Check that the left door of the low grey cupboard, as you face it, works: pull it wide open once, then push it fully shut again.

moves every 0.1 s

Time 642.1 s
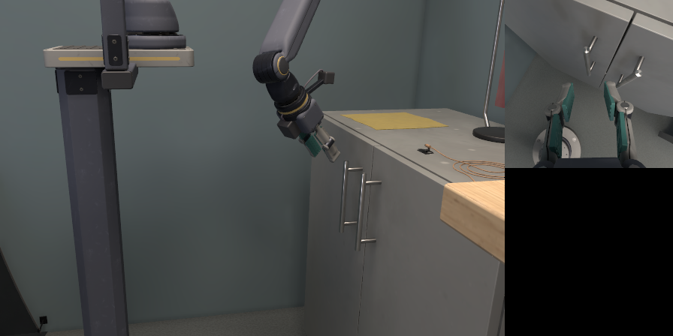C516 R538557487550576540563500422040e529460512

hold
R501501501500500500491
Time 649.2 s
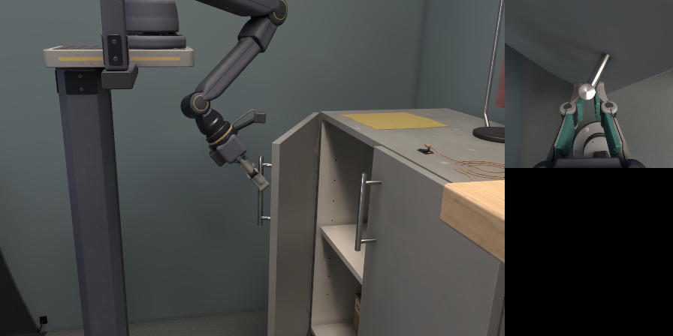C516 R509581507562578511518500402012e510488543

R552501485501484498500
R552501489501484498500
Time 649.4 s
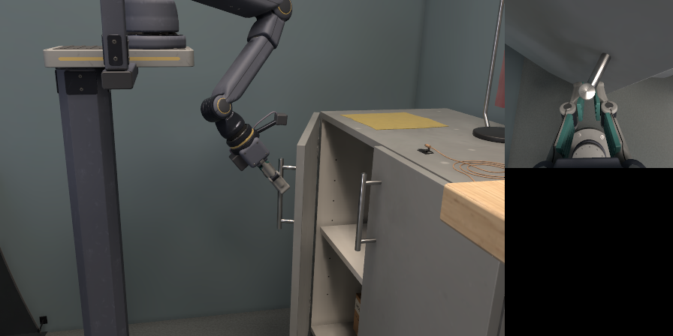C516 R517581504561578517528500404012e513487540

R553501492501484499500
R551501496501484499500
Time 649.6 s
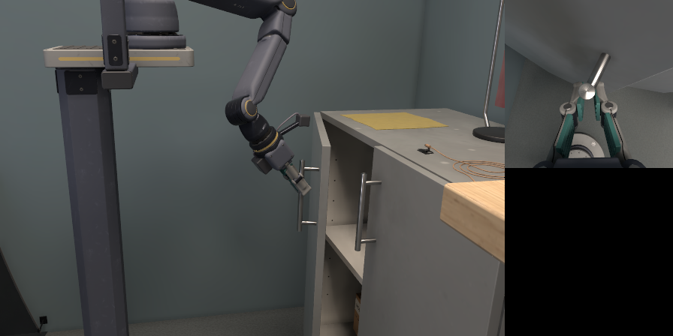C516 R531581500557578527543500409012e515486538

R546501499501486498500
R539501502501488499500
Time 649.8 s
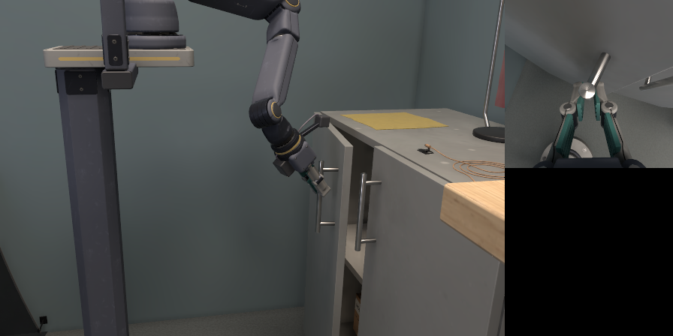C516 R541581499554577533552500414012e517486535

R533501504501490499500
R526501505501491499500
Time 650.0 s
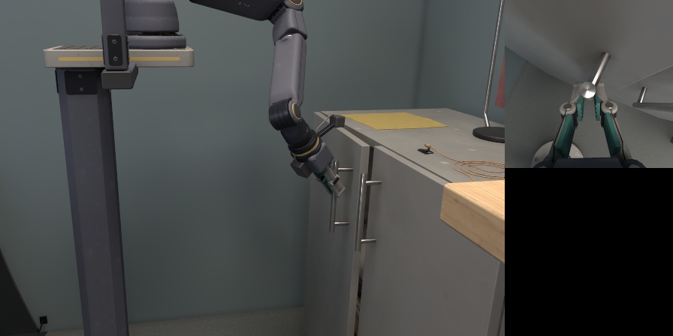C516 R548581499553577537558499419012e518486533

R519501505501493500500
R512501505501495501500
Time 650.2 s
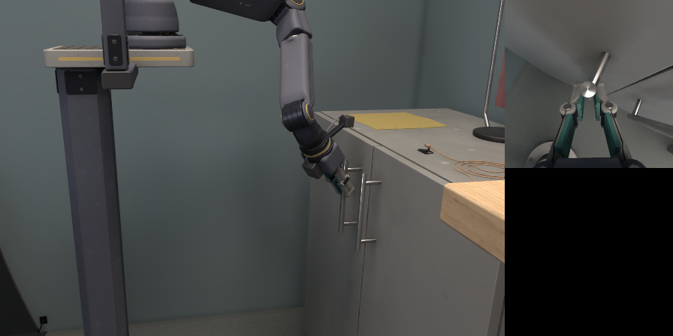C516 R552581499551577539562499421012e519486532

R506501505501497501500
R506501505
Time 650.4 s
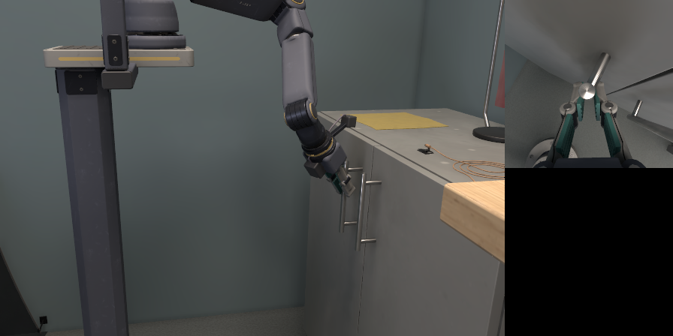C516 R552581499549578539563500422012e519486531

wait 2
R500500500500500500500
hold
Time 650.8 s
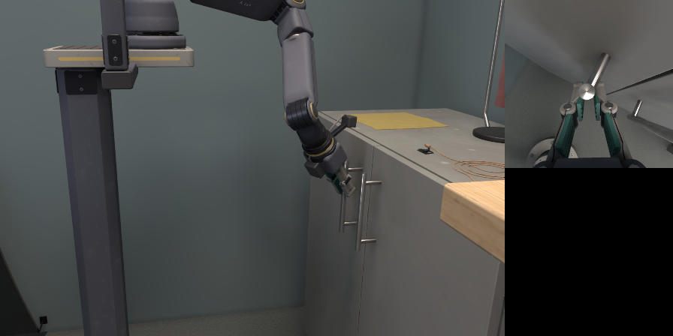C516 R552581499549578539563500422012e520486531

hold
hold
R500500500500500500514
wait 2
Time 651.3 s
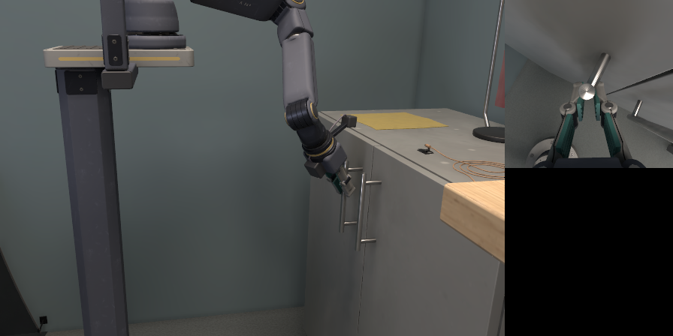C516 R552581499549578539563500422012e520486531

hold
hold
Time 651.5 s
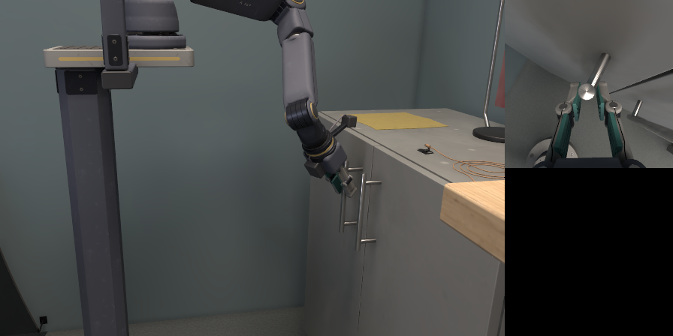C516 R552581499549578539563500422024e520486531

hold
R500498500
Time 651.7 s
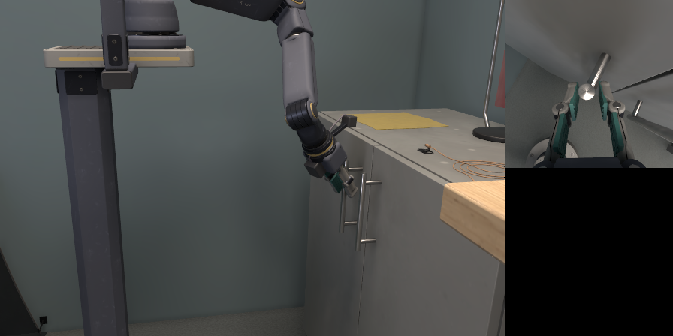C516 R552581499549578539563500422026e520486531

R499493499501499499500
R495486496501499499540
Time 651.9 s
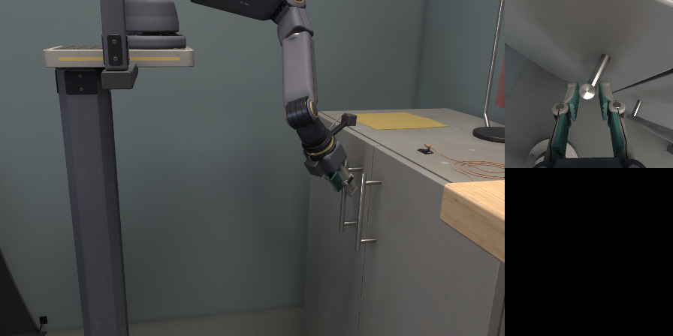C516 R552580499549578540563500422026e520486531

R489478490500500500540
R483472486500500500540
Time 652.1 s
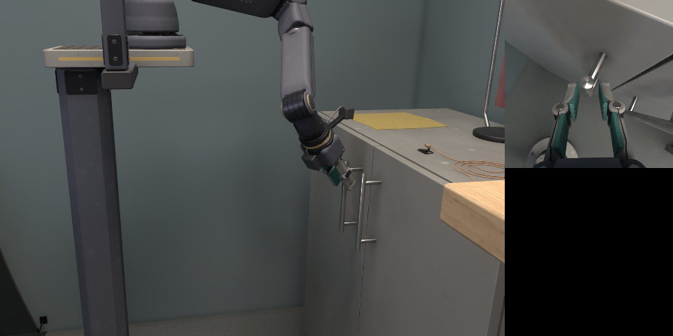C516 R550575497549577540563500423026e520483531

R479469483500500500540
R479467482500500500540
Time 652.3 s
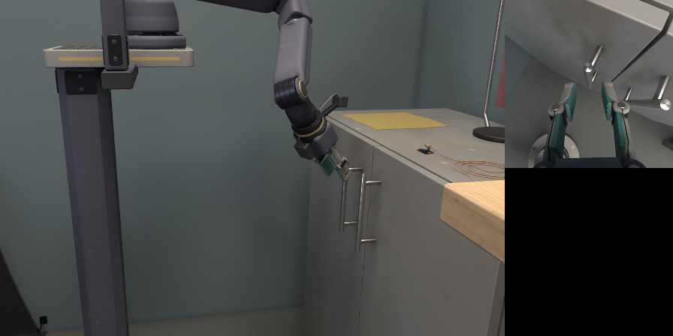C516 R546570494549577540563500423034e521480531

R481469483501500500540
R483474486501500500534
